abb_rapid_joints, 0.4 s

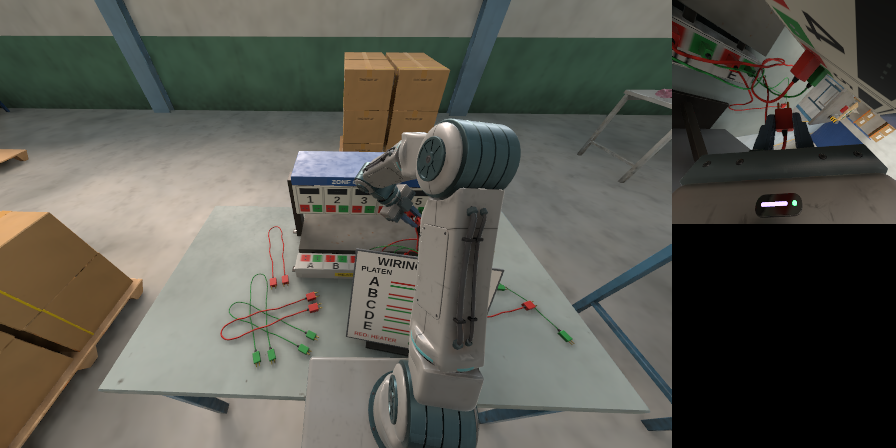R joints 7 30 18 104 -57 76 -1, 539 -103 259, -7 -74 -67, 67 -53 52, 24. Torso joints 601. Base. Camera 5 151 766, 71 1 -70, 1 -100 0
MoveAbsJ [6.7,29.6,18.0,103.9,-56.7,76.4,-1.1], vmax, fine, tool0;
g_MoveTo 23.9;
Set_torso [601.1];
Set_base [0.0,0.0,0.0];

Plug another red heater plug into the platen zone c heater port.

MoveAbsJ [2.0,32.7,26.1,102.9,-54.2,80.6,-15.2], vmax, fine, tool0;
g_MoveTo 0.0;
